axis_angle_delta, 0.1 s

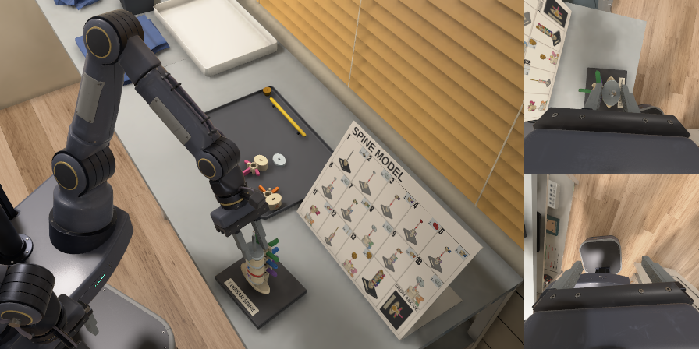R 370 -152 1042, 0 0 -100, 0 -100 0, 110. L 499 246 965, 47 -16 -87, -33 -94 0, 34. Base. Camera 866 -298 1981, -35 55 -76, 85 53 -1

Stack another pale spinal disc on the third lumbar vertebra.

right position: 0.0 0.0 0.0
left position: 0.0 0.0 0.0; rotation: 0.30 0.95 -0.06 0.2; gripper: 5.0
base: 0.0 0.0 0.0
